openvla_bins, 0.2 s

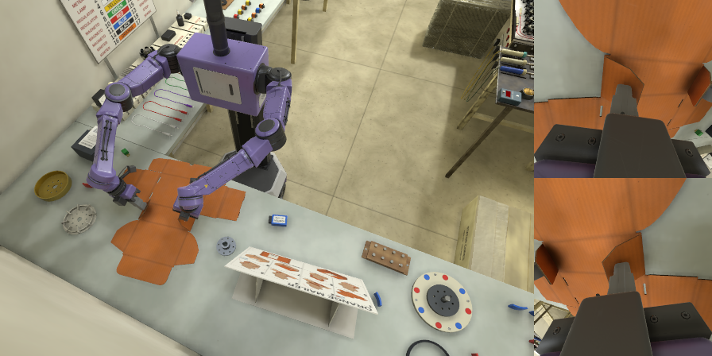R -494 109 1187, 36 56 75, -90 -1 43, 0. L -311 146 1158, -30 42 86, -92 -36 -14, 0. Base. Camera 1105, -3 -52 -85

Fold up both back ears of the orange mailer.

133 132 132 128 128 128 1 123 131 134 128 128 128 0 128 128 128
